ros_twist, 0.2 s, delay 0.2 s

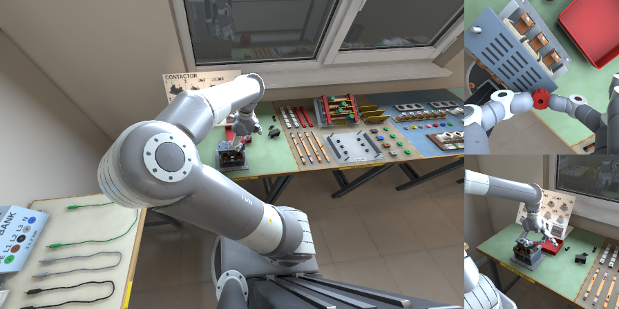R 457 75 133, 0 0 -100, 77 -64 0, 17, tips 0 -23 157, 30 104 173, 0 18 159, -30 108 170. Base. Head -3 56. Camera 11 152 702, 56 -3 -83, -6 -100 0

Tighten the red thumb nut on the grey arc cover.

twist: {linear: {x: 0.003, y: -0.001, z: -0.001}, angular: {x: -0.01, y: -0.02, z: -2.07}}
gripper: {position: 0.003}
thumb: {thumb_x: 0.000, thumb_y: -0.010, thumb_z: 0.001}
index: {index_x: 0.000, index_y: 0.000, index_z: 0.000}
middle: {middle_x: 0.000, middle_y: 0.011, middle_z: 0.006}
ring: {ring_x: 0.000, ring_y: 0.007, ring_z: -0.003}
cmd_vel: {linear: {x: 0.000, y: 0.000}, angular: {z: 0.00}}
head: {pan: 0.00, tilt: 0.00}
